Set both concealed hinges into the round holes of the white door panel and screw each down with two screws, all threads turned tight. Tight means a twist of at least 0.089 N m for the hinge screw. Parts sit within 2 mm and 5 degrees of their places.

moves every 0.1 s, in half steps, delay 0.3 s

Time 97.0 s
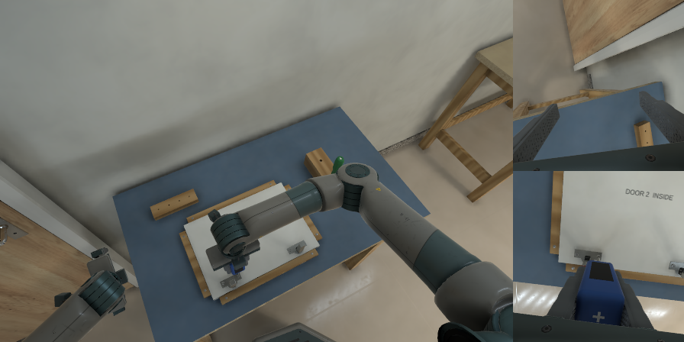C559 R487735313501600499590500543042e564675346 L398731306466588534464454581128e381653211

R502512499
R502512499
R502512499
R502512499
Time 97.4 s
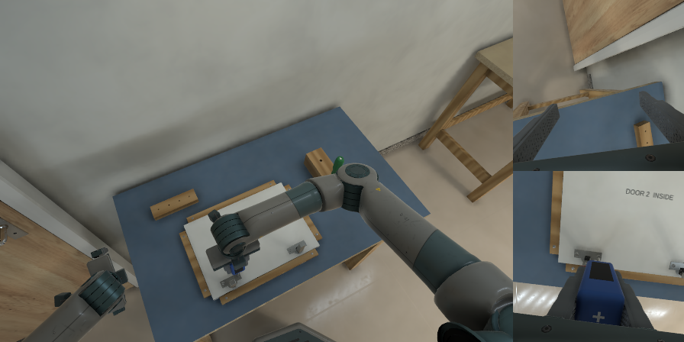C559 R487735313501600499590500543042e564675346 L398731306466588534464454581128e381653211

R502512499
R502512499
R502512499
R502512499
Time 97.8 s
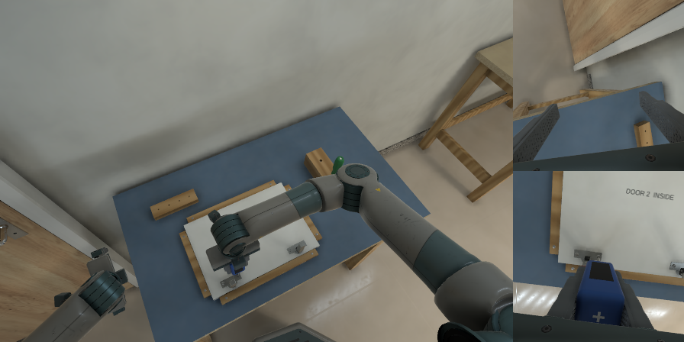C559 R487736313501600499590500543042e564676346 L398731306466588534464454581128e381653211

R502512499
R502512499
R502512499
R502512499
